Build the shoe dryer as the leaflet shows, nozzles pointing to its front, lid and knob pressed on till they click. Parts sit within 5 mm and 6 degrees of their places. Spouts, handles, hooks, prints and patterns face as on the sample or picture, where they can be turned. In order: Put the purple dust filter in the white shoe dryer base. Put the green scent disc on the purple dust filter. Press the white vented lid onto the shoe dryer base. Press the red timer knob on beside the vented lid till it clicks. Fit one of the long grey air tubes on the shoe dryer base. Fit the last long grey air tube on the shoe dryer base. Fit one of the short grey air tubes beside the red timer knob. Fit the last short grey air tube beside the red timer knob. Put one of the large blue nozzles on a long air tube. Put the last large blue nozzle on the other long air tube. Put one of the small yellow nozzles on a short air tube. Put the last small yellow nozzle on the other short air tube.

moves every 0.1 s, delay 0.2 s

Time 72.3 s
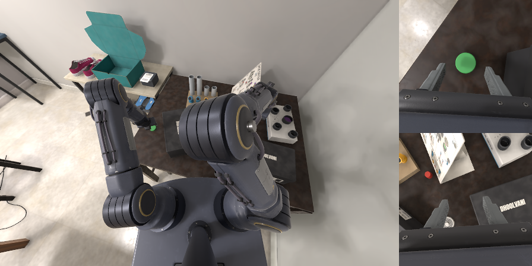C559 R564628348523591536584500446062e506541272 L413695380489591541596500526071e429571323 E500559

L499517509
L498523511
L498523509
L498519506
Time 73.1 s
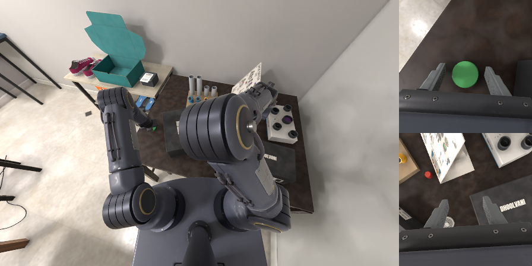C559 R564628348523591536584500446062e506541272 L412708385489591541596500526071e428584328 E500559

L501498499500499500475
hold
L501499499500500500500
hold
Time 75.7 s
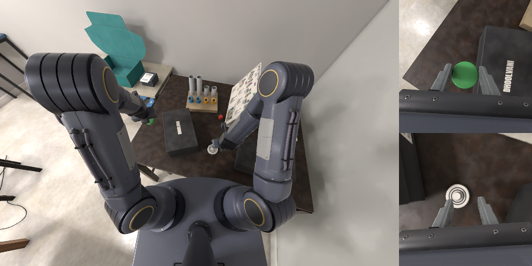C559 R528684336493591540599500517044e550552311 L429648359489591541596500527047e450536290 E500559

R493516500 L513460479e516489456
R498506500 L509470485
L505482492
L502492497
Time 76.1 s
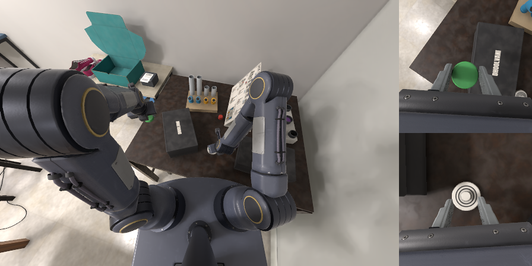C559 R523694336488591540596500529044e550565322 L435630350489591541596500527047e457528269 E500559

R500500499500499500500 L500498499
hold
hold
hold
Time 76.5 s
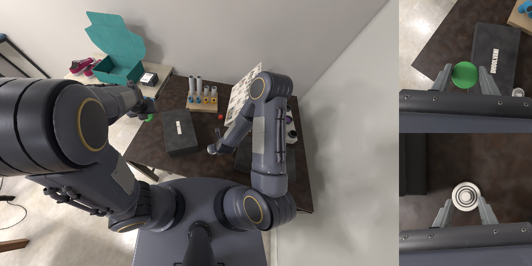C559 R523694336487591540596500530044e550566322 L436628349489591541596500527047e459527264 E500559

R500508503501501500500
R499516507
R498522509
R498521507
R499518505
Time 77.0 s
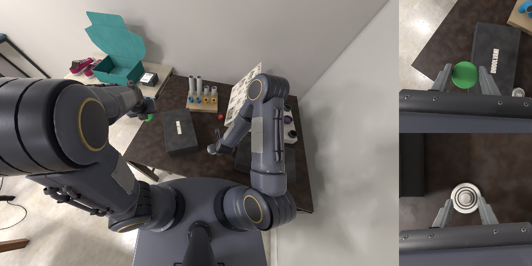C559 R523698337488591541596500529044e550570324 L436628349489591541596500527047e459527264 E500559

R499512504
R499506502
hold
hold
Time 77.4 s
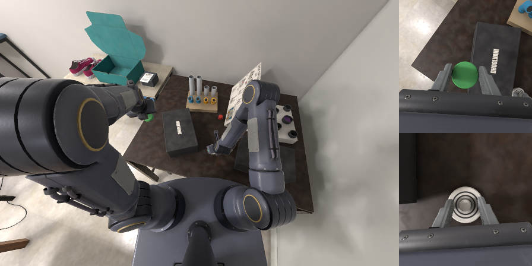C559 R522705340488591541596500529044e549577328 L436628349489591541596500527047e459527264 E500559

R500499499500500500460
R500499499500500500460
R500500499500500500460
R500500499500500500460
hold
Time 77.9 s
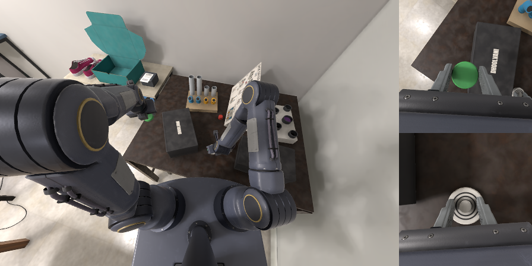C559 R522706340488591541596500529033e549578328 L436628349489591541596500527047e459527264 E500559

hold
hold
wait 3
R501489500
R503477500
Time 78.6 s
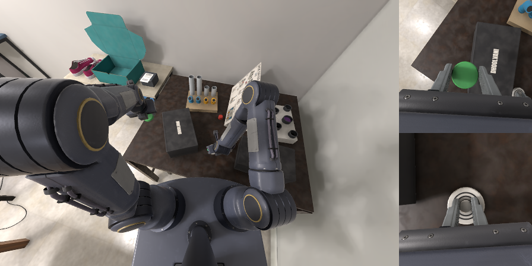C559 R522706340488591541596500529021e549578328 L436628349489591541596500527047e459527264 E500559

R509463501500501499500
R516456502500503499500
R520451504500504500500
R524450504500504500500
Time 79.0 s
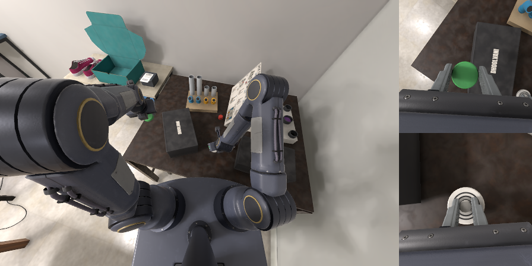C559 R524695341489591541596500528021e550569323 L436628349489591541596500527047e459527264 E500559

R526450505500504500500
R526451505500504500500
R526452505500503500500
R526452505500503500500
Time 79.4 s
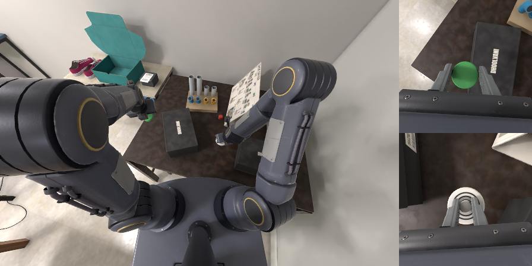C559 R534674343491591541598500522021e555547306 L436628349489591541596500527047e459527264 E500559

R527452505500504500500
R527451505500504499500
R527452505500503499500
R527452506501503499500
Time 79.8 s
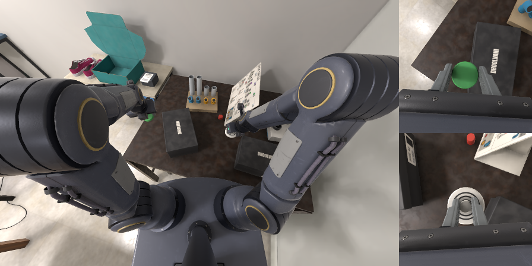C559 R546653345492591542598501517021e553533285 L436628349489591541596500527047e459527265 E500559

R526453506
R525455505500502499500e498494472
R520464504e498496481
R513476503
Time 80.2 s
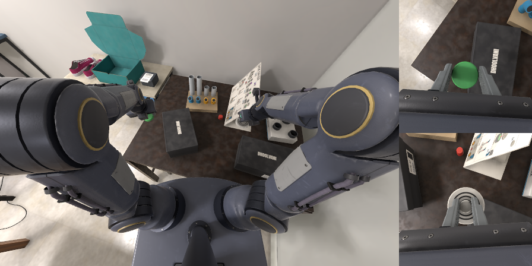C559 R556633348494590542599500514021e551527268 L436628349489591540596500527047e459527265 E500559

R506487501
hold
R500499499
hold
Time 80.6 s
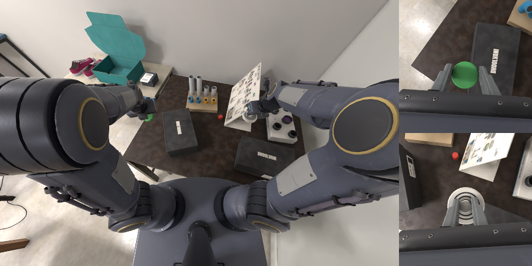C559 R561625349494591542599500513021e551526262 L436628349489591541596500527047e459527265 E500559

hold
hold
hold
R499499499
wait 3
